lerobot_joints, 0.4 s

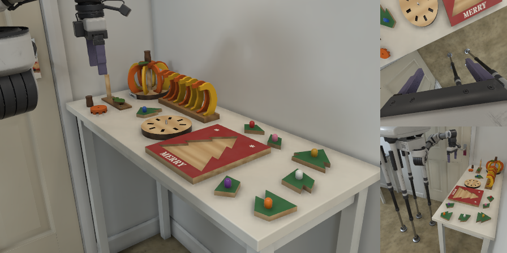R joints -114 104 59 131 59 102 155, 458 209 244, 0 0 -100, 0 -100 0, 103. Torso joints 607. Base. Camera 286 -759 450, 37 85 -38, 91 -42 -4
{"j1.pos": -113.6, "j2.pos": 104.2, "j3.pos": 59.3, "j4.pos": 131.0, "j5.pos": 58.6, "j6.pos": 102.2, "j7.pos": 155.2, "grip.pos": 94, "t1.pos": 607.1, "forward.pos": 0.0, "left.pos": 0.0, "turn_left.pos": 0.0}

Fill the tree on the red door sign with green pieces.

{"j1.pos": -101.5, "j2.pos": 107.9, "j3.pos": 64.7, "j4.pos": 135.9, "j5.pos": 59.5, "j6.pos": 93.6, "j7.pos": 143.7, "grip.pos": 33, "t1.pos": 608.0, "forward.pos": 0.1, "left.pos": 0.0, "turn_left.pos": 0.0}
